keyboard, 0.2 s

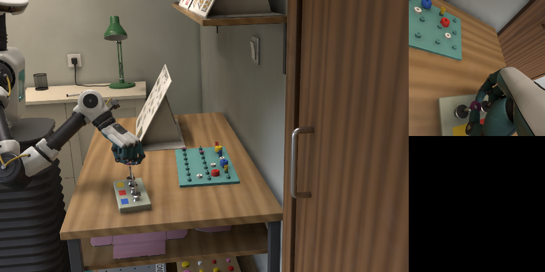R -245 514 1332, 0 100 0, 93 0 -37, 6, tips 18 31 107, 18 60 108, 6 44 64, -10 42 57, -21 41 52. Base. Camera 594, -1 30 95, 100 3 0

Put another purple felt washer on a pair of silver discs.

> f1 s1 x6
